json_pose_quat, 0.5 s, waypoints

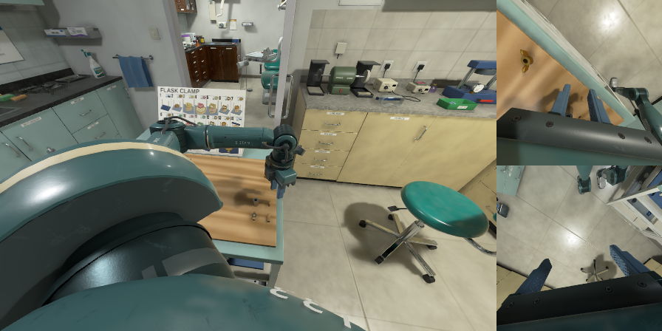R 384 -244 326, 0 0 -100, 0 100 0, 110. L 416 312 58, 1 -1 -100, -29 -96 0, 33. Base. Head 50 40. Camera 83 65 515, 49 59 -65, 77 -64 0
{"right": {"position": [0.384, -0.244, 0.326], "rotation": [0.000, 0.000, -1.000, 0.000], "gripper": 0.110}, "left": {"position": [0.416, 0.312, 0.058], "rotation": [0.002, 0.989, -0.148, 0.006], "gripper": 0.033}, "base": [0.000, 0.000, 0.000], "head": [0.880, 0.706]}

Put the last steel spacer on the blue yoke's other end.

{"left": {"position": [0.345, 0.344, 0.068], "rotation": [0.003, 0.988, -0.156, 0.003]}}
